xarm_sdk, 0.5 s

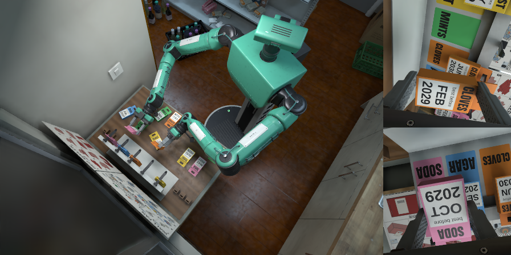R 761 -175 163, 90 31 -31, -33 95 0, 55. L 666 2 169, 94 14 -32, 30 15 94, 84. Base. Camera 745 407 1441, -20 -30 -93, -85 53 1
right.set_servo_cartesian([761.5, -175.3, 163.0, 179.5, 71.7, -161.4])
right.set_gripper_position(424)
left.set_servo_cartesian([666.2, 1.5, 169.0, 108.8, 5.5, 100.6])
left.set_gripper_position(648)
base.move(0.0, 0.0, 0.0)

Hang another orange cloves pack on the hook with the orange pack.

right.set_servo_cartesian([822.0, -203.4, 176.5, 159.5, 89.7, -181.7])
right.set_gripper_position(403)
left.set_servo_cartesian([745.8, -13.4, 172.7, 90.7, -0.1, 101.2])
left.set_gripper_position(628)
